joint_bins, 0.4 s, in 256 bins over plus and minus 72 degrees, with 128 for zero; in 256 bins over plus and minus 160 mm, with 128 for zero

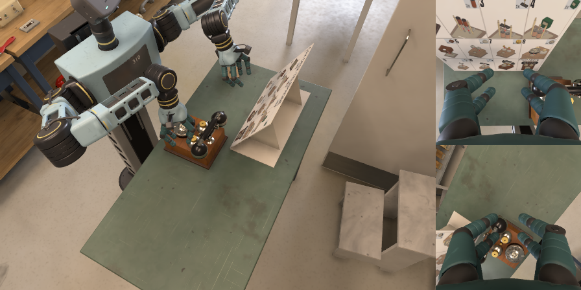R joints 120 28 -94 114 -78 95 41, 406 -69 1116, 26 -14 -95, -71 -70 -9, 32, tips 19 -24 131, 19 24 131, -19 24 131, -19 -24 131. L joints 117 74 -91 137 -91 94 -19, 405 253 1115, 42 7 -91, 18 -98 1, 46, tips 19 31 131, 19 -31 131, -19 -31 131, -19 31 131. Torso joints 710. Base. Camera 877 -399 1953, -36 39 -85, 78 62 -5

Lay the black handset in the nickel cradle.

129 143 126 142 119 129 107 73 128 128 128 128 128 128 128 128 128 128 128 128 128 128 128 128 128 128 128 104 128 128 128 128 128 128 128 128 128 128 128 128 128 128 128 128
